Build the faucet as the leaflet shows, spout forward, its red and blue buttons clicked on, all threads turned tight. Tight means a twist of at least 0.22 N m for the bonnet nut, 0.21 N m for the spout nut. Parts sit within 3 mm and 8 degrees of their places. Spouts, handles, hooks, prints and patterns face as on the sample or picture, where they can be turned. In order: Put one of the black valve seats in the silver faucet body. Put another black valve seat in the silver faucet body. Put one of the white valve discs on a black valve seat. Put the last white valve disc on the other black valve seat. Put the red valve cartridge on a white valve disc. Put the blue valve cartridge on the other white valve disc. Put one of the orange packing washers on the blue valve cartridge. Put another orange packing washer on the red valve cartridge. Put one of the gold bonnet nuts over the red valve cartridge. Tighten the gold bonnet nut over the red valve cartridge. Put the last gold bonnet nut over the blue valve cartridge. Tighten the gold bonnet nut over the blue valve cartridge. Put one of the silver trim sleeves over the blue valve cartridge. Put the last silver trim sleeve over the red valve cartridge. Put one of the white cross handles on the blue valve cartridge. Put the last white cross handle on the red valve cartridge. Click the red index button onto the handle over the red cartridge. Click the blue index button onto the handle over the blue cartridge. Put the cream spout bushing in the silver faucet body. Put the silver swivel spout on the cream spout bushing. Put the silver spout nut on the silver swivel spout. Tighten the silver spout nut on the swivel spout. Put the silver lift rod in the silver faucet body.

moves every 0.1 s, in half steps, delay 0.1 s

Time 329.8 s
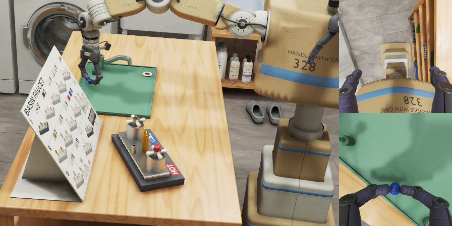C529 R449727705500600500568500427015t500483630i500514631e505641708 L635656622500600500401500512126t500575646i500426647e690592657

R550462414i500494497
R552464413t500504498i500493497
R551466411t500505497i500492496
R552468410
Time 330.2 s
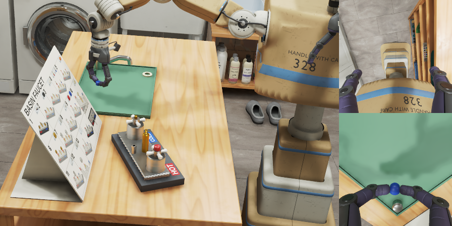C529 R459720686499600500568501427014t500483630i500514631e508633708 L635656622500600500401500512126t500575646i500426647e690592657

R551468411t500506497i500491495e504478472
R551470411i500490495e504476462
R552472410t500507497e505474456
R551474409e504480452
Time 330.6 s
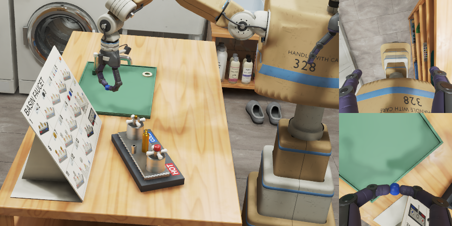C529 R470714666499600500568501427013t500484629i500514630e509627702 L635656622500600500401500512126t500575646i500426647e690592657

R551476409e503486448
R551478409e507488442
R550478410
R551478409
